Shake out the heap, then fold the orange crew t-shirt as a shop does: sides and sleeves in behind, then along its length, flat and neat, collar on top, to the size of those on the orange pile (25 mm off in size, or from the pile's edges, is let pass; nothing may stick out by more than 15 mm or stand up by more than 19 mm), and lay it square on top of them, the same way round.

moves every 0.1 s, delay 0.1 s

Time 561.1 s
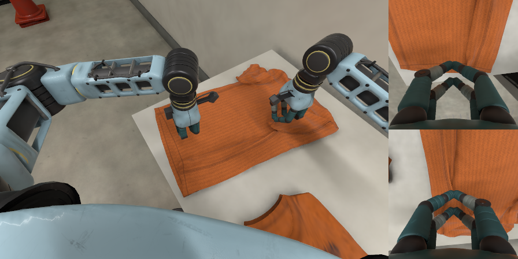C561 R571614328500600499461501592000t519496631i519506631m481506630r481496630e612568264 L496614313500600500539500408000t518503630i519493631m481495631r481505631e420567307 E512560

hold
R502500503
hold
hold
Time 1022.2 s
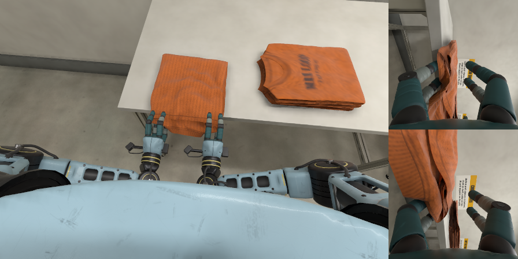C567 R519638318510502600500400502054t519465631i519535631m481535631r481465631e583604261 L471640321510502600500400502043t518530631i519470631m481470631r481530631e403595267 E506566

R501499507 L501499509
R501499507 L501500509
R501499507 L501500509
R501500505 L501499508501500500500e502499507
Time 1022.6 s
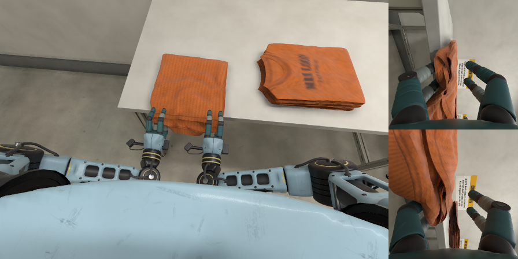C567 R520638320510502600500400502054t519465631i519535631m481535631r481465631e583603262 L471640324510502600500400502044t518530631i519470631m481470631r481530631e404595268 E506566

R501499504 L501499506
hold
hold
hold
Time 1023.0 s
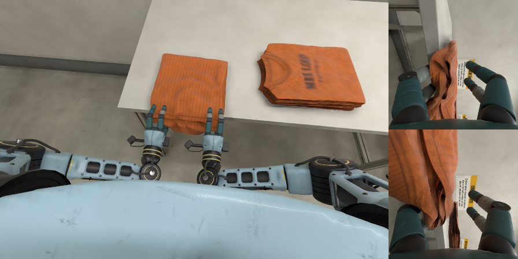C567 R520638322510502600500400502054t519465631i519535631m481535631r481465631e583603263 L472639327510501600500400501044t518530631i519470631m481470631r481530631e404594270 E506566

hold
R500503499t500488500i500512500m500512500r500488500 L501502500t500512500i500488500m500488500r500513500
R500507499500500499500t500480500i500521500m500521500r500480500 L501505500t500521500i500479500m500479500r500521500
R500510499i500519500 L501507500499500500500
R501511499 L500508499i500488500
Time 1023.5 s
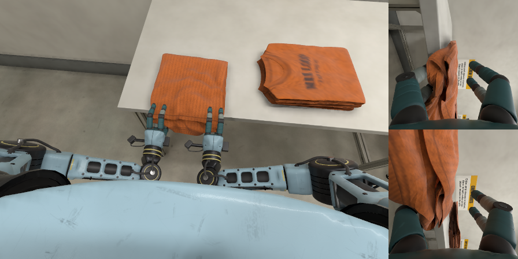C567 R520639322510502600500400502073t519454632i519544631m481544631r481456631e582603262 L472640327510501600500400501063t518540631i519461631m481461631r481539631e405595270 E506566

R500510499 L500508499
R500509499 L500507499
R500507499 L501506499
R501506499r500499500 L501504499
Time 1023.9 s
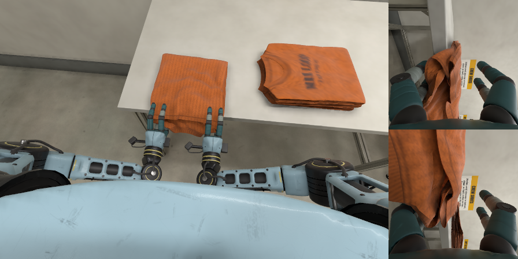C567 R520642322510502600499400502094t519445631i519555631m481555631r481445631e581604262 L472643327510502600500400502085t518551631i519450631m481450631r481550631e406596270 E506566

hold
hold
hold
hold
